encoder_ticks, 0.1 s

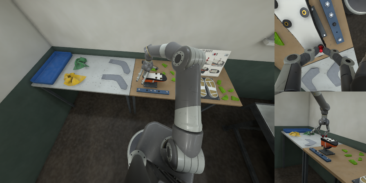R joints -21 55 23 74 -41 64 -139, 609 386 184, 0 0 -100, -99 16 0, 8, tips 0 -15 175, 30 127 155, 0 17 176, -30 126 155. Torso joints 881. Camera 0 187 933, 44 23 -87, 45 -89 0
1806,2677,2312,2894,1583,2777,461,8,0,-15,175,30,127,155,0,17,176,-30,126,155,881

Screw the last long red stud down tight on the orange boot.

1778,2672,2268,2890,1631,2775,687,0,0,-3,170,30,127,155,0,8,173,-30,126,155,881
